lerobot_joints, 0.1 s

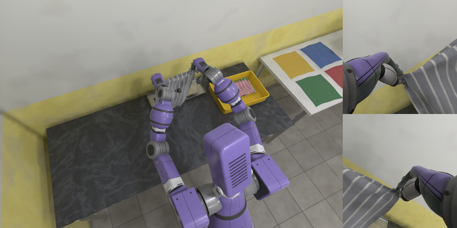R joints 105 24 -45 67 32 -67 28, 752 -177 426, 47 0 -88, 88 1 47, 0, tips 15 43 123, 21 56 126, 4 54 125, -12 49 122. L joints 100 7 -37 66 14 -72 32, 749 66 408, 47 -1 -88, -88 -1 -47, 0, tips 16 -39 125, 22 -52 126, 4 -48 126, -13 -47 122. Torso joints 463. Base. Camera 49 266 1308, 45 -19 -87, -38 -92 0
{"right_j1.pos": 105.1, "right_j2.pos": 23.8, "right_j3.pos": -44.7, "right_j4.pos": 67.1, "right_j5.pos": 32.3, "right_j6.pos": -67.1, "right_j7.pos": 27.8, "right_grip.pos": 0, "right_thumb_x.pos": 15.0, "right_thumb_y.pos": 43.5, "right_thumb_z.pos": 122.7, "right_index_x.pos": 20.5, "right_index_y.pos": 55.6, "right_index_z.pos": 125.6, "right_middle_x.pos": 3.7, "right_middle_y.pos": 54.0, "right_middle_z.pos": 124.6, "right_ring_x.pos": -12.1, "right_ring_y.pos": 49.4, "right_ring_z.pos": 121.8, "left_j1.pos": 100.1, "left_j2.pos": 7.0, "left_j3.pos": -37.0, "left_j4.pos": 65.6, "left_j5.pos": 13.8, "left_j6.pos": -72.2, "left_j7.pos": 31.6, "left_grip.pos": 0, "left_thumb_x.pos": 16.0, "left_thumb_y.pos": -38.7, "left_thumb_z.pos": 125.3, "left_index_x.pos": 22.1, "left_index_y.pos": -51.8, "left_index_z.pos": 126.1, "left_middle_x.pos": 4.3, "left_middle_y.pos": -48.4, "left_middle_z.pos": 126.3, "left_ring_x.pos": -12.6, "left_ring_y.pos": -47.1, "left_ring_z.pos": 122.0, "t1.pos": 463.1, "forward.pos": 0.0, "left.pos": 0.0, "turn_left.pos": 0.0}

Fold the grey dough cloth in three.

{"right_j1.pos": 105.1, "right_j2.pos": 23.8, "right_j3.pos": -44.7, "right_j4.pos": 67.1, "right_j5.pos": 32.3, "right_j6.pos": -67.1, "right_j7.pos": 27.8, "right_grip.pos": 0, "right_thumb_x.pos": 17.2, "right_thumb_y.pos": 59.1, "right_thumb_z.pos": 116.1, "right_index_x.pos": 20.1, "right_index_y.pos": 42.7, "right_index_z.pos": 119.8, "right_middle_x.pos": 4.2, "right_middle_y.pos": 48.7, "right_middle_z.pos": 121.8, "right_ring_x.pos": -12.1, "right_ring_y.pos": 49.4, "right_ring_z.pos": 121.8, "left_j1.pos": 100.2, "left_j2.pos": 7.0, "left_j3.pos": -37.0, "left_j4.pos": 65.6, "left_j5.pos": 13.8, "left_j6.pos": -72.2, "left_j7.pos": 31.6, "left_grip.pos": 0, "left_thumb_x.pos": 17.8, "left_thumb_y.pos": -63.9, "left_thumb_z.pos": 115.0, "left_index_x.pos": 19.1, "left_index_y.pos": -37.0, "left_index_z.pos": 119.8, "left_middle_x.pos": 4.8, "left_middle_y.pos": -39.6, "left_middle_z.pos": 122.2, "left_ring_x.pos": -12.6, "left_ring_y.pos": -47.6, "left_ring_z.pos": 122.0, "t1.pos": 463.1, "forward.pos": 0.1, "left.pos": 0.2, "turn_left.pos": 0.0}
